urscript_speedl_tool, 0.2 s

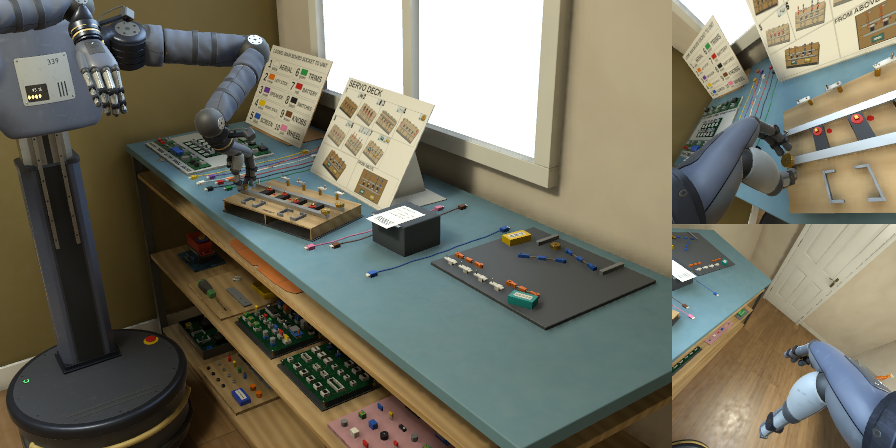R -499 376 1578, 0 100 0, 52 0 -85, 96, tips 15 -12 123, 21 106 124, 4 106 125, -13 107 122, -28 104 102. L -278 680 1873, 0 100 0, -42 0 -91, 26, tips 15 -26 124, 24 -67 125, 6 -67 125, -10 -41 60, -22 -41 54. Base. Camera 1544, -2 40 92, 100 5 0

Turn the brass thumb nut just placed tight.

speedl(in_tool([0.000, 0.000, 0.000, 0.00, 0.00, 0.00]), a=5) # right
rq_move(0) # right
set_thumb([0.000, 0.000, 0.000]) # right
set_index([0.000, 0.000, 0.000]) # right
set_middle([0.000, 0.000, 0.000]) # right
set_ring([0.000, 0.000, 0.000]) # right
set_little([0.000, 0.000, 0.000]) # right
speedl(in_tool([0.001, -0.002, 0.000, 0.00, 0.02, -2.02]), a=5) # left
rq_move(184) # left
set_thumb([0.000, 0.000, 0.000]) # left
set_index([0.000, 0.000, 0.000]) # left
set_middle([0.000, 0.000, 0.000]) # left
set_ring([0.000, 0.000, 0.000]) # left
set_little([0.000, 0.000, 0.007]) # left
set_base([0.000, 0.000, 0.00])
